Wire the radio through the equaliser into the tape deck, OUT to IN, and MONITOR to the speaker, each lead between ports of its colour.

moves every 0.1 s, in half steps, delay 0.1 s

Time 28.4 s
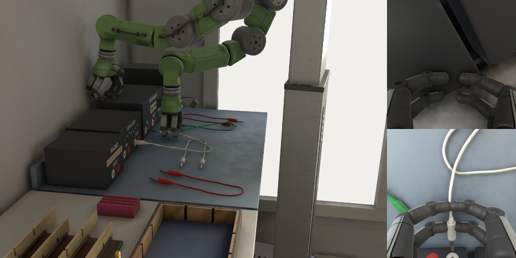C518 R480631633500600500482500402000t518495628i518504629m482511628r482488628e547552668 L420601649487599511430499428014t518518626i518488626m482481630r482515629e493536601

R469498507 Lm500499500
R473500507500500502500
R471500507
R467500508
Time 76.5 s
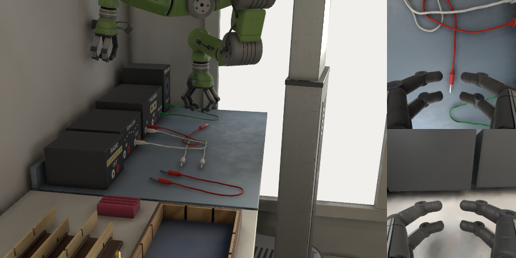C518 R421569653486599503483500401026t519479631i518521630m482521631r482480631e503521672 L505614657500600500411500546026t518521630i518479631m482479631r482521631e534547586

hold
L502500502
hold
R503498504
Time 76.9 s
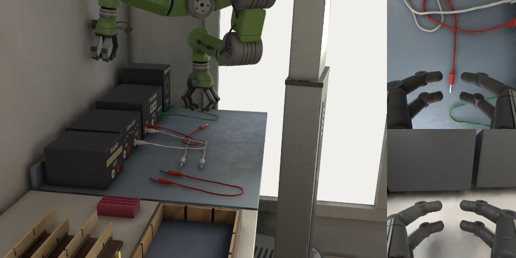C518 R421569653485599503483500401026t519479631i518521630m482521631r482479631e503521672 L505614657500600500411500546026t518521630i518479631m482479631r482521631e534547586

hold
hold
hold
Re498510498 L502510500500502500500e500514502
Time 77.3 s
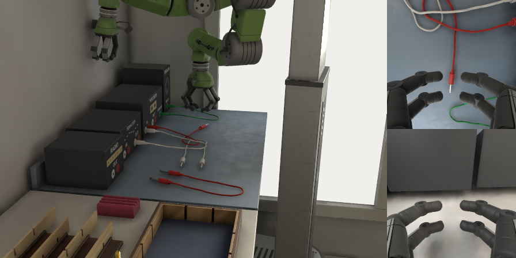C518 R421569654486599503483500401026t519479631i518521630m482521631r482479631e503521672 L505614657500600500411500546026t518521630i518479631m482479631r482521631e534547586

L500526500500504500500
L498550502500508500500
L497568505500512500500
L498570502
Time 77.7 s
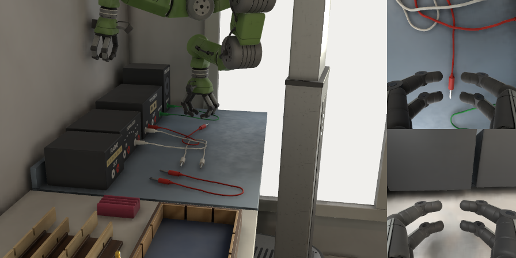C518 R421568654485599503483500401026t519479631i518521630m482521631r482479631e503522672 L504622657500600500413500550026t518521630i518479631m482479631r482521631e534549586

R502500502 L500558502500504502500
L502542502
L504530499
L502514500
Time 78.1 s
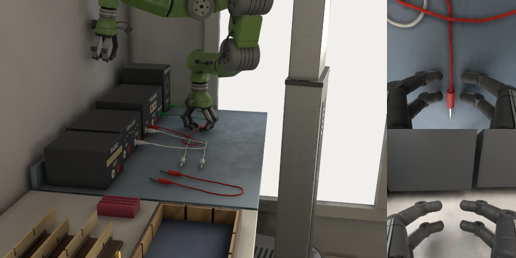C518 R421569654485599503483500401026t519479631i518521630m482521631r482479631e503522672 L504633658499600500415500552026t518521630i518479631m482479631r482521631e533552589

L502506498
Lt500496500i500504500m500504500r500496500
hold
Li500504501m500504501r500496501
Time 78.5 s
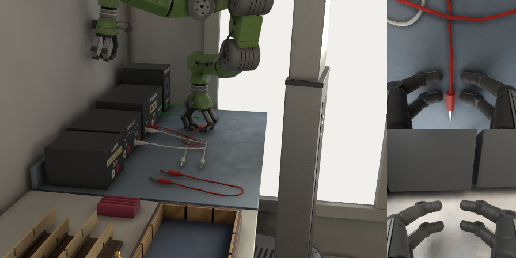C518 R421569654485599503483500401026t519479631i518521630m482521631r482479631e503522672 L504634658499600500415499552023t518519630i518480630m482480630r482520630e533552589

Lt500497501i500504501m500504501r500496501
Li500504501m500504501r500496501
Lt500497500i500504500m500504500r500495500
Lt500497500i500505500m500505500r500495500
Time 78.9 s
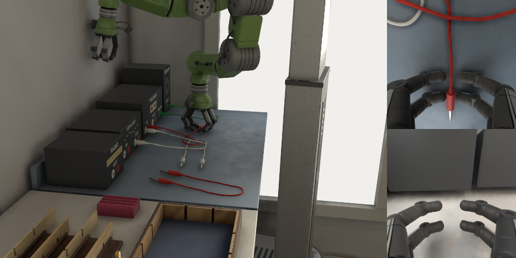C518 R421569654485599503483500401026t519479631i518521630m482521631r482479631e503522672 L504634658499600500415499552015t518516630i518485630m482485630r482515630e533552589

Lt500497500r500495500
Lt500497501i500504501m500499501r500501501
Lt500496500i500504500r500501500
Lt500496500i500504500
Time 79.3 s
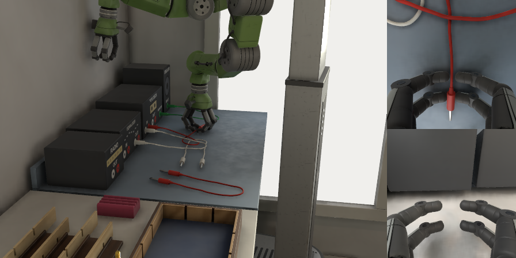C518 R421569654485599503483500401026t519479631i518521630m482521631r482479631e503522672 L504634658499600501415499552006t518512630i518490630m482486630r482513630e533552589

Lt500496500i500504500
Lt500497501i500504501
Lt500497501i500504501
Lt500496500i500505500
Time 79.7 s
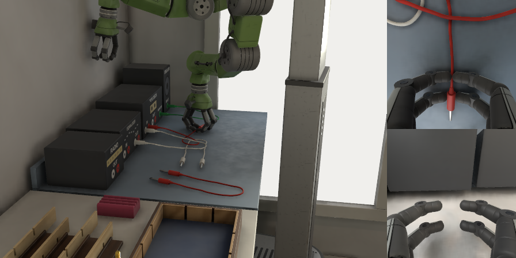C518 R421569654485599503483500401026t519479631i518521630m482521631r482479631e503522672 L504634658499600500415499552000t518509631i518492630m482486630r482514630e533552589

L504506497i500505500
Lt500497497i500507496m500506497r500494497
Lt500489491i500518487m500518489r500482489
Lt500482485i500527477m500528479r500473480
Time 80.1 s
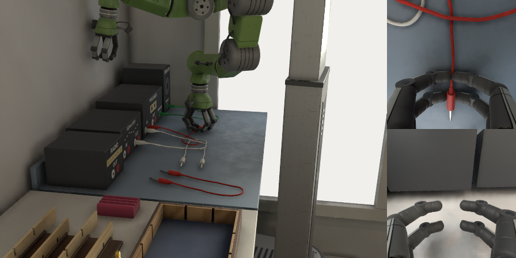C518 R421569654485599503483500401026t519479631i518521630m482521631r482479631e503522672 L504634658499600500415499552000t518508630i518493630m482487630r482513630e533552589

Lt500481485i500528475m500528478r500472478
L502490500i500527478m500527480r500473480
L502470500
L502452500t501483487
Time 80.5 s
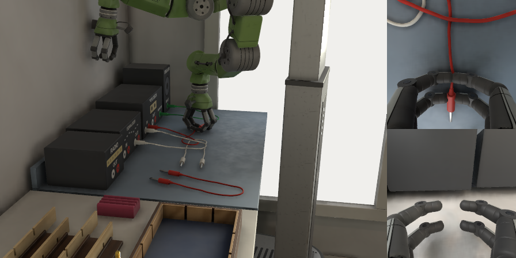C518 R421569654486599503483500401026t519479631i518521630m482521631r482479631e503522672 L504633658499600500415499552000t518506628i518496628m482489628r482511628e533552589

L502446500
L502458500
L502480502
hold
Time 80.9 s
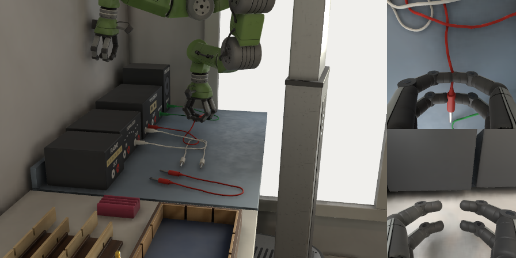C518 R421569654485599503483500401026t519479631i518521630m482521631r482479631e503522672 L504624657499600500415499552000t519506628i518496628m482489628r482511628e534550587

hold
hold
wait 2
L504498499
hold
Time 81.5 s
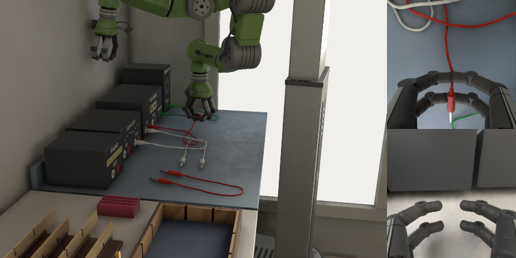C518 R421569654485599503483500401026t519479631i518521630m482521631r482479631e503522672 L504624658499600500415499552000t519506628i518496628m482489628r482511628e534550587

hold
L502500502
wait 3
R508508488500504500500 L501494496502490502500
R517520471500506500500 L498488488503476508500
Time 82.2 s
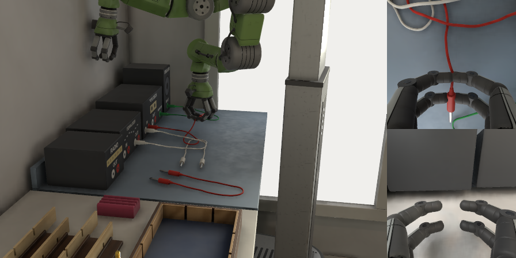C518 R421569654485599503483500401026t519479631i518521630m482521631r482479631e503522672 L504624658499600500415499552000t519506628i518496628m482489628r482511628e534550587

R529538444500510500500 L494480477504456513500
R539556420500516500500 L488474466505440519500
R544566405500520502500 L482472454504426524500
R547570398500520502500 L471474442503418526500
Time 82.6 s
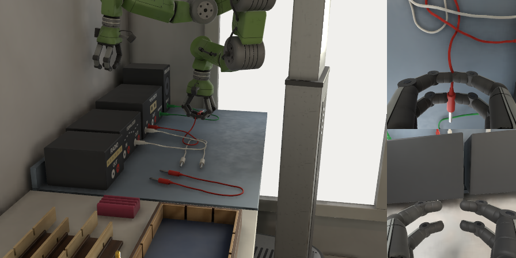C518 R426577643486599504476500403026t519479631i518521630m482521631r482479631e506526667 L502620653490600502404490525000t519506628i518496628m482489628r482511628e536549580

R549572398500520500500 L459482428498416523500t499482487
R547572400498520500500 L446492414493416519500
R543568409498518500500 L440504405493416516500
R537566422498514500500 L440514401492414512500t500482486i500527477
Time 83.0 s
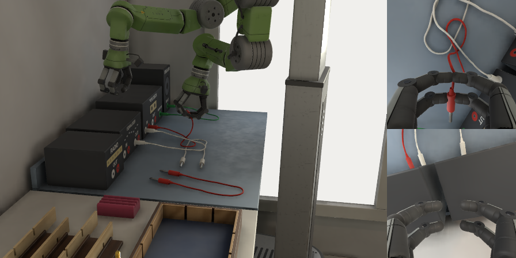C518 R435592621487599507461501408026t519479631i518521630m482521631r482479631e510528657 L493616638476597491409474467000t519506629i518496629m482489628r482511628e540547574

R526558451498510500500 L447526406495412507500
R513548479 L455536419499414504500
R504538497 L471544438500418502500
R500530502 L480546457503426504500
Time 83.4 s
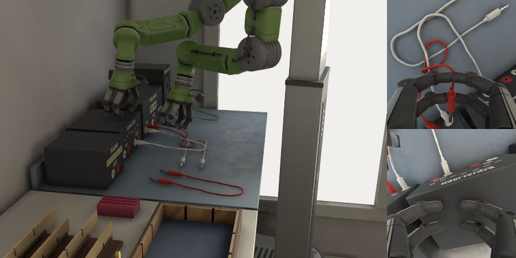C518 R441605610487599508454501411026t519479631i518521630m482521631r482479631e509525649 L482621618482595475447469421000t519506629i518496628m482489628r482511628e546549579

R501522506 L484540476503448504500
R503520506 L482530489500470502500
Rt500501503i500502503 L485516497500486502500
Ri500502504 L492506499
